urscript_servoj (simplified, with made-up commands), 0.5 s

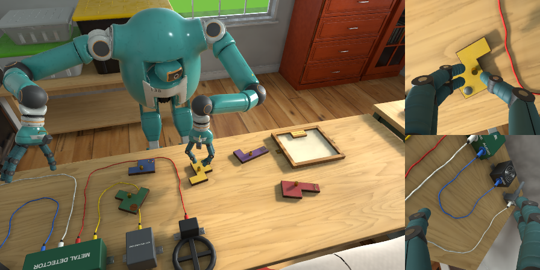R joints 28 81 2 115 54 -81 70, 519 -476 908, 51 -24 -82, 63 -54 55, 126, tips 0 -75 146, 12 74 147, -12 74 147. L joints 70 37 -44 106 -128 100 -45, 499 76 796, 19 -7 -98, -37 -93 0, 22, tips 0 20 145, 12 -19 147, -12 -19 147. Torso joints 417. Base. Camera 1146 -74 1537, -72 18 -67, 23 97 1
right: servoj([0.4923, 1.4121, 0.0276, 2.0004, 0.9468, -1.4213, 1.2184])
right: rq_move(0)
right: set_thumb([0.000, -0.075, 0.146])
right: set_index([0.012, 0.074, 0.147])
right: set_middle([-0.012, 0.074, 0.147])
left: servoj([1.2188, 0.6449, -0.7687, 1.8511, -2.2271, 1.7466, -0.7876])
left: rq_move(210)
left: set_thumb([0.000, 0.020, 0.145])
left: set_index([0.012, -0.019, 0.147])
left: set_middle([-0.012, -0.019, 0.147])
set_torso([0.417])
set_base([0.000, 0.000, 0.0000])

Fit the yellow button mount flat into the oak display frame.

right: servoj([0.4911, 1.4127, 0.0297, 2.0023, 0.9474, -1.4217, 1.2196])
left: servoj([1.2963, 0.5845, -0.8704, 1.6234, -2.0955, 1.7495, -0.8298])
left: rq_move(209)
left: set_thumb([0.000, 0.021, 0.145])
set_base([0.000, 0.000, -0.0001])
